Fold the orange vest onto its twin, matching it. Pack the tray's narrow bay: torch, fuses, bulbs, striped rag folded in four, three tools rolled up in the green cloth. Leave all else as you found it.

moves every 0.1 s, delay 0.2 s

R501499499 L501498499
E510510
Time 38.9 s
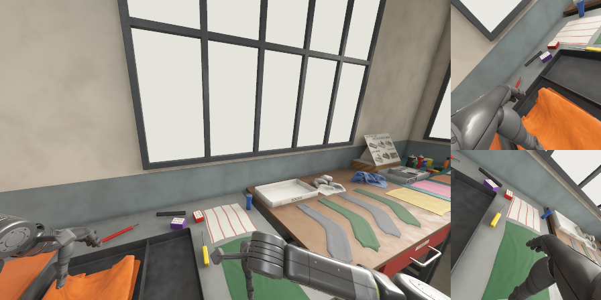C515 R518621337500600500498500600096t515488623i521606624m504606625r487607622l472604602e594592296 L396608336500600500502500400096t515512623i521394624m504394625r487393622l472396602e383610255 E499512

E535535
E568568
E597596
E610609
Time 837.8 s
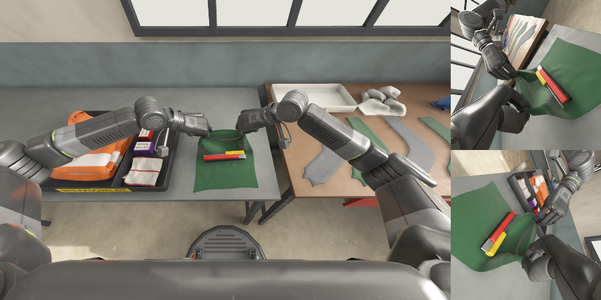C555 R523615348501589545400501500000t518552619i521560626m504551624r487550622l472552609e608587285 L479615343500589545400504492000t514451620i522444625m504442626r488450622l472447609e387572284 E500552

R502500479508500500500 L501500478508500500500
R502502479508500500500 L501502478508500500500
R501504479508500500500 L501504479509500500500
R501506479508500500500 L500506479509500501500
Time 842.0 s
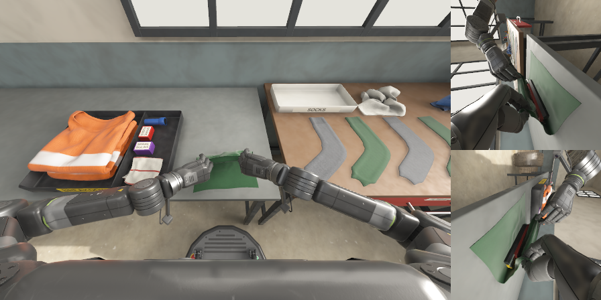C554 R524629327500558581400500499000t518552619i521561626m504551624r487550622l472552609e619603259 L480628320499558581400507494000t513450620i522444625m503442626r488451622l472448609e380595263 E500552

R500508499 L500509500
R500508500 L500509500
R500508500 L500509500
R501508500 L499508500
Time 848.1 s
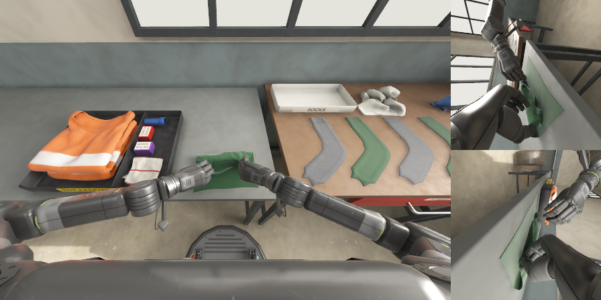C554 R524639327500557582400500500000t518553619i520561626m504548622r487549622l472552609e618608254 L477631315500572570401509491035t515478624i521428625m504428625r488428622l472426609e378591263 E500552

L498491501493498499500
L498491501493498498500
L498492500494499498500
L498494500496499499500
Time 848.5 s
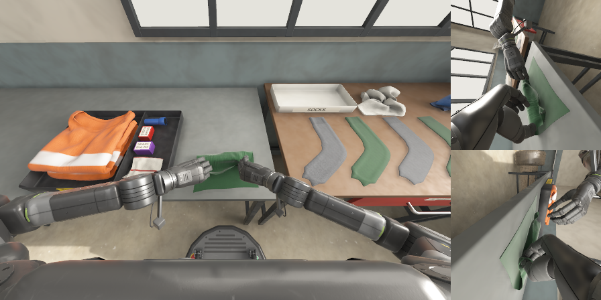C554 R524639327500557582400500500000t518553619i520561626m504548622r487549622l472552609e618608254 L476628315500577563401510488035t515478624i521428625m504428625r488428622l472426609e377588264 E500552

hold
hold
hold
Rt502524484i499473488m500497498r500502500l500501500
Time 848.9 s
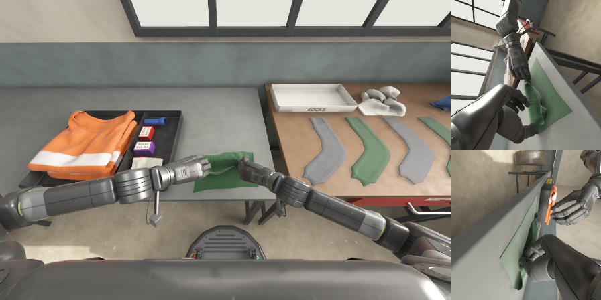C554 R524639327500557582400500500000t518553619i520561626m504548622r487549622l472552609e618608254 L476626314500581559402511485035t515478624i521428625m504428625r488428622l472426609e376585265 E500552

Rt499504497i500487495m500508501r500509501l499509501
Rt497479504i500504498m500515502r500519501l499516501
Rt497470505i500510499m500519503l500518500
Rt497468505i500512499m500521502r500509499
Rt499484502i500508500m500511501r500507499l501507499
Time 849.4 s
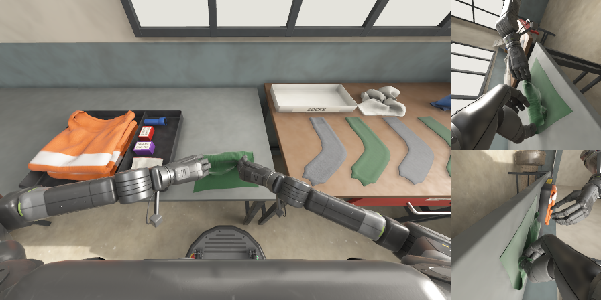C554 R524639327500557582400500500000t517549619i521561626m504554623r487559622l471560610e618608254 L476626314500581559402511486035t515478624i521428625m504428625r488428622l472426609e376585265 E500552

Rt500496500i500502500
Rm500499500
Rt500502500r500501500
hold
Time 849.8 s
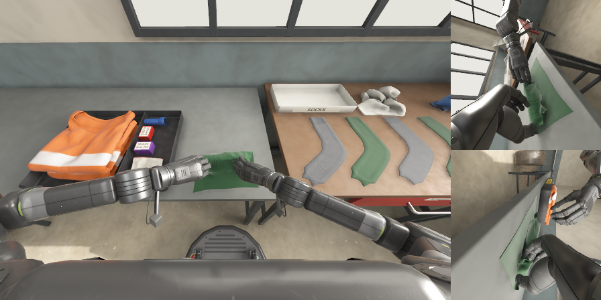C554 R524639327500557582400500500037t515520624i521572625m504572625r487571622l472573609e618608254 L476626314500581559402511486035t515478624i521428625m504428625r488428622l472426609e376585265 E500552

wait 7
R500500501
R500500502
hold
R500500501
hold
